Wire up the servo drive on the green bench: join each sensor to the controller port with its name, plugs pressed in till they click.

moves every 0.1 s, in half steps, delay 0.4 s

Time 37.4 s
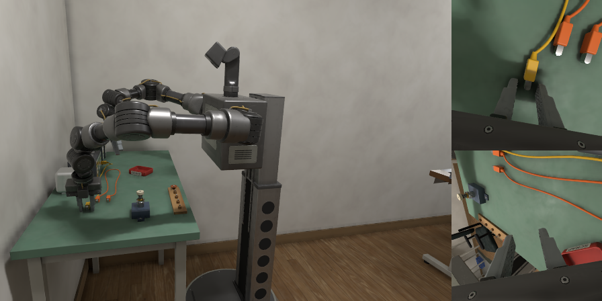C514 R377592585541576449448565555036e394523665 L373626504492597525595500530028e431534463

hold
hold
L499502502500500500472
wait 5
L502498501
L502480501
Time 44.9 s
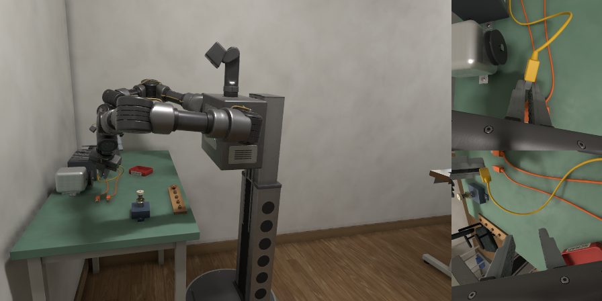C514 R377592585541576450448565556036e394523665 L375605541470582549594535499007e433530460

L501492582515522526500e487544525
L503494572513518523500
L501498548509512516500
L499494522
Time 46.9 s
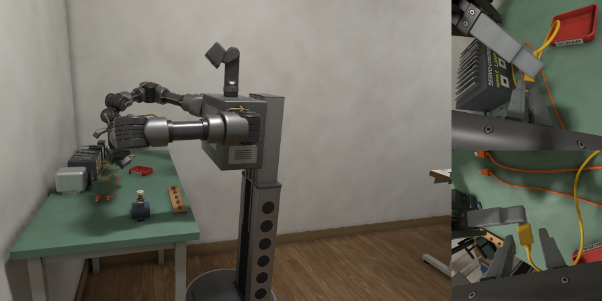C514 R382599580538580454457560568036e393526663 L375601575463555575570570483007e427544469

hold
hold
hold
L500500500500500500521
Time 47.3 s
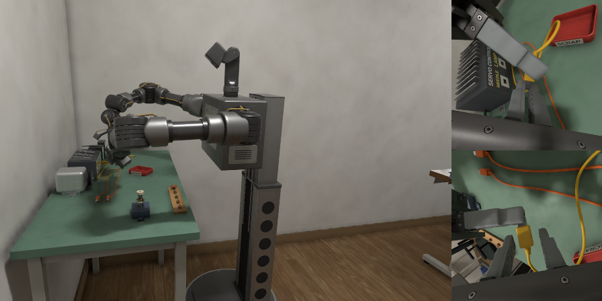C514 R382600580538580453457560567036e392527663 L375601575463555575570570483007e427544469

hold
hold
hold
hold
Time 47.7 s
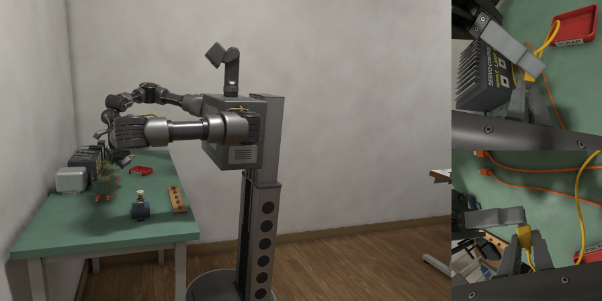C514 R382600580538580453457560567017e392527663 L375601575463555575570570483007e427544469

hold
L501498498
L505490478
R501500503 L509480453
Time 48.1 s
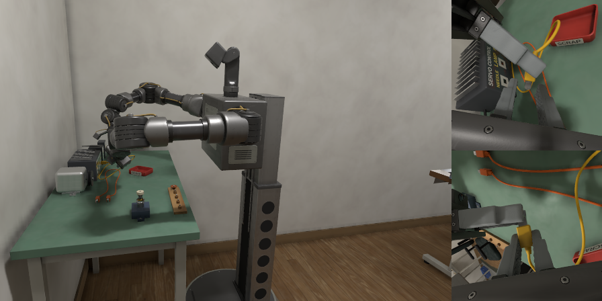C514 R382600580538580453457560568017e392527663 L375602575463555575570570483028e427544469

R497504523503504506500 L510478430498492492500
R491508550507508513500 L507482422493486483500
R483510579510512519500e531488562 L503488427487482477500
R476514600513514523500e538486568 L500496436485480474500
R468516607514516525500e542492570 L497502442486478472500
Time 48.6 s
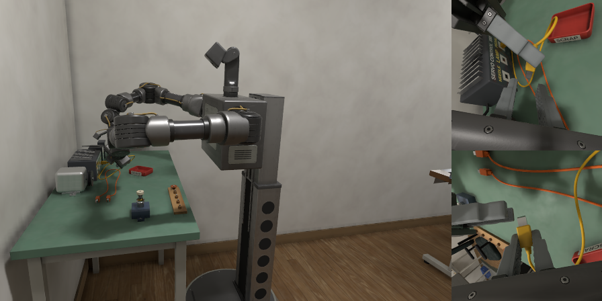C514 R382600580537580453457560568017e392527663 L377599569462556574570569484028e429543465

R464518605514516525500e544496567 L497504442486476472500
R459516603514516525500 L496504444485478474500
R458516604515514526500 L495506445485478474500
R457516606515516526500 L495508450486478472500
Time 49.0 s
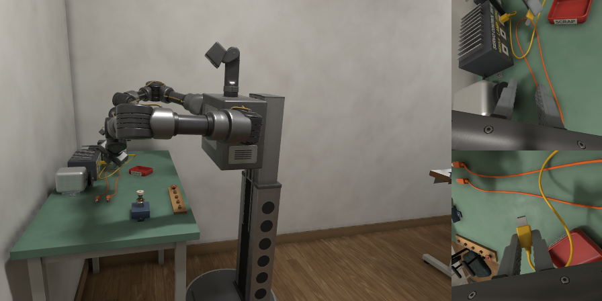C514 R378602597521588457455548576017e398525675 L377597554464568564583555489028e433534458

R454514603513516527500 L496510452486478472500
R452516603513516527500e544510549 L497512451486478472500
R450518602514516528500 L496514448485478474500
R447520599515516526500 L499520447485478474500
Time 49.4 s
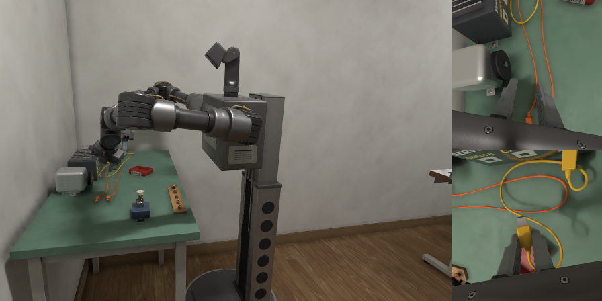C514 R369606619500594465457532584017e407526688 L376598543468580551593537499028e434527458

R443524594515518526500 L499526447486478472500
R436532573512516524500 L497538451486480475500
R432538550511514522500 L496552452487480477500
R441536521508508515500 L499556463491486484500
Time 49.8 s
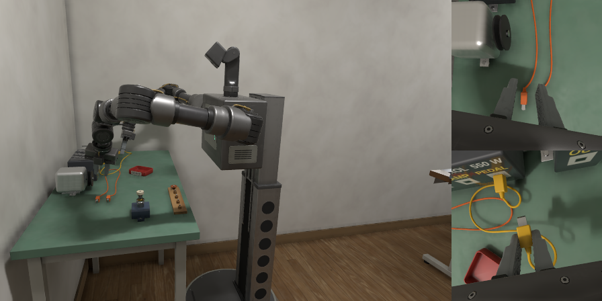C514 R359609640478594475462516591017e416528698 L376601532478590538598519511028e433522462

R454530501506506510500 L499552472493490487500
R475518491 L500532487
hold
R499500497499500502500
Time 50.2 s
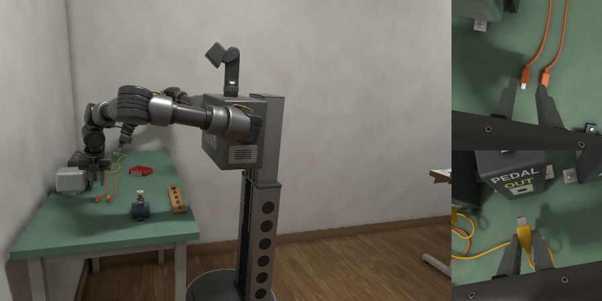C514 R346616655461591486471502596017e419533701 L375610522490596527597503525028e430524467

hold
hold
R491498495e491490491 L499500497
R483498493
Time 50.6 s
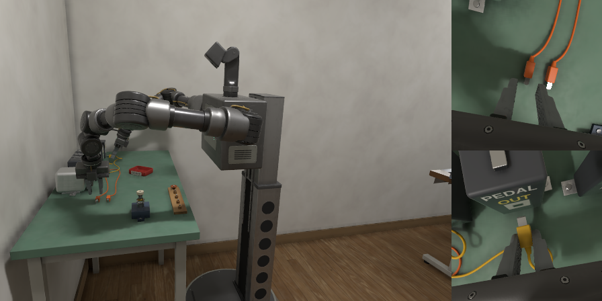C514 R342620654458590488473500596017e415535698 L375615520493597525596500527028e429528469

R481496492
R485498494
R484498496
R482500495
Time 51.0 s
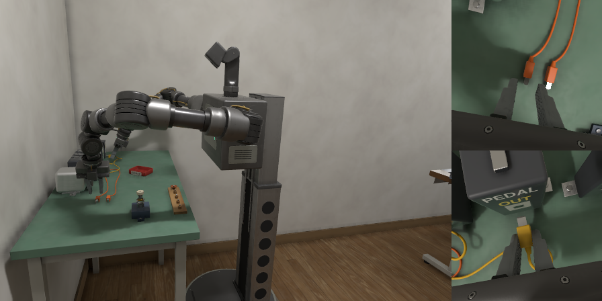C514 R341620653458590488473500596017e415534698 L375615520493597525596500527028e429527469

R482500495
R479500493
R479500493
R477500492499500502500
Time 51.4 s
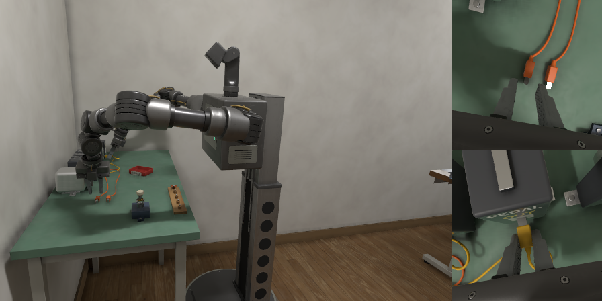C514 R337619652458590488473500596017e412534695 L375615520493597525596500527028e429527469

hold
hold
R479500493 L497520496
R477500492 L498538495
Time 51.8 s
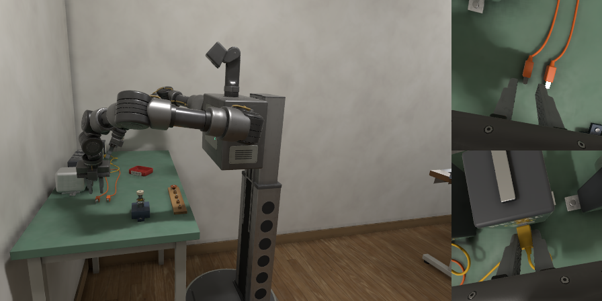C514 R335619652459590488472500596017e410533693 L375615520493597525596500527028e429527469

L498548495
L496548495500502500500
R488502496 L496538498
R501502498 L496528500
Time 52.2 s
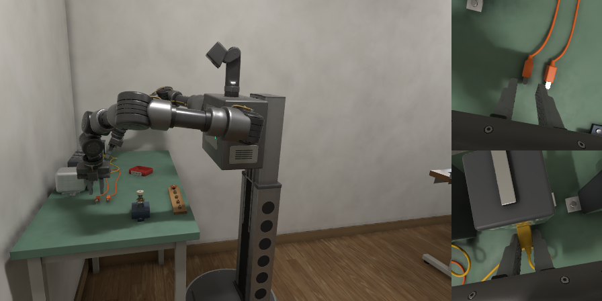C514 R335619652459591488472500596017e409533692 L376617520493597525596500527028e429528469

R503500499
R503500499 L498506499
hold
R503500499 L500502500
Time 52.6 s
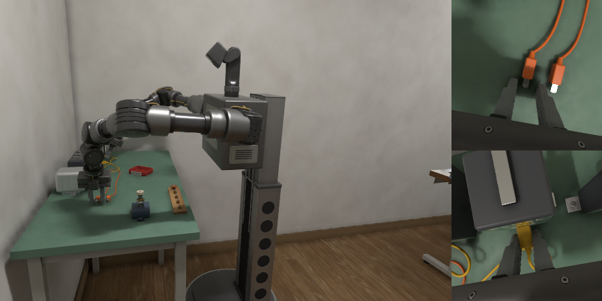C514 R335619652459590488472500596017e410534692 L376625519493597525597500526028e428534469

hold
hold
L500502504
L501502507
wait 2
